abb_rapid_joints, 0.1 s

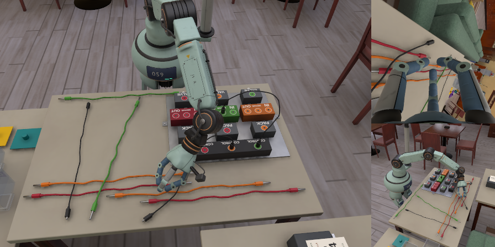R joints -17 57 59 -57 52 136, 724 65 102, 45 -53 -72, -6 -82 56, 19, tips 0 -18 147, 15 8 146, -15 9 146. Torso joints 283. Base. Camera 1131 138 884, -65 -1 -76, -3 100 1
MoveAbsJ [-17.3,57.0,58.9,-56.6,52.4,136.3], vmax, fine, tool0;
g_MoveTo 19.4;
Set_thumb [0.0,-17.7,146.6];
Set_index [15.4,8.4,146.3];
Set_middle [-15.4,8.8,146.1];
Set_torso [283.2];
Set_base [0.0,0.0,0.0];

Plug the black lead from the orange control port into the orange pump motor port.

MoveAbsJ [-16.6,61.7,54.7,-62.1,51.5,152.9], vmax, fine, tool0;
g_MoveTo 19.5;
Set_index [15.5,8.4,146.3];
Set_base [0.0,0.1,0.0];
